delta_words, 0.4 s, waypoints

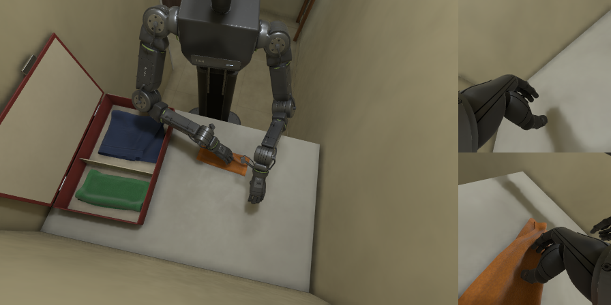R 79 1060 382, 0 100 0, 94 0 -34, 44, tips 13 11 104, 18 67 105, 3 68 105, -11 68 102, -23 70 92. L 193 975 177, -2 98 -17, 12 17 98, 36, tips 12 -15 104, 18 -64 105, 4 -64 105, -10 -64 102, -23 -66 92. Base. Camera 1097, 9 93 35, 99 -10 0

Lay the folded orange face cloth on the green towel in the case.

R right 2 down 20 near 1 ccw 2 open 1t500500500i500500500m500500500r500500500l500500500 L right 0 close 1t500500500i500500500m500500500r500501500l500500500 B500500500
